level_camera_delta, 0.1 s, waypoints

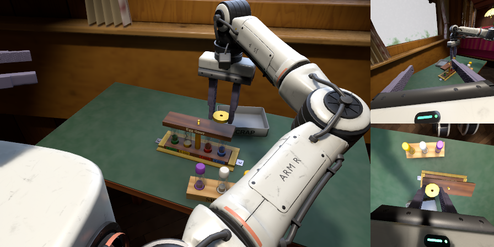R 100 408 572, 0 100 0, -92 -1 38, 43. L -353 250 541, 86 12 50, 50 -2 -86, 128. Base. Camera 563, 0 60 80, 100 0 0

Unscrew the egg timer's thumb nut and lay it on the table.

R540507486499517500490 L499500499 B500500500
